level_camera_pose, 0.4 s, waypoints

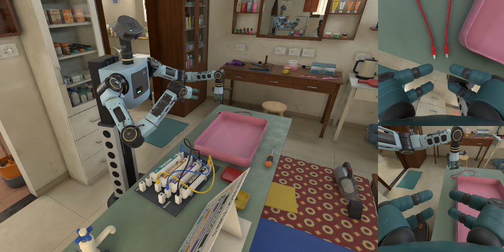R 0 460 1196, 30 45 84, 94 0 -33, 24, tips 19 -20 109, 19 20 109, -19 20 109, -19 -20 109. L 213 663 1535, 0 100 0, -13 0 -99, 24, tips 19 20 109, 19 -20 109, -19 -20 109, -19 20 109. Base. Camera 764, 0 49 87, 100 1 0
R500615549530545584594500467024t500500500i500500500m500500500r500500500 L553666634500600500487500401024t500500500i500500500m500500500r500500500 B500500500

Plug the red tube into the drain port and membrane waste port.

R500615548530544585594500467025 L553665633500600500487500401024 B496516509
